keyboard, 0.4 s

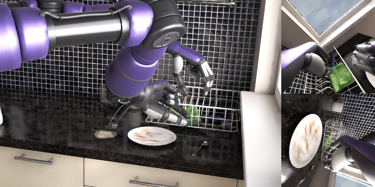R 191 523 1475, 88 47 -4, 6 -2 100, 23, tips 26 57 218, 41 106 219, 11 106 219, -17 70 115, -37 68 104. L 240 452 1659, 12 99 -3, -96 13 23, 55, tips 24 -60 217, 37 -145 221, 7 -137 220, -18 -75 98, -39 -73 89. Camera 614, 1 27 96, 100 -4 0

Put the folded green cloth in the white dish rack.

L> a5 r26 w2 j1 x2 index 0 3 -1
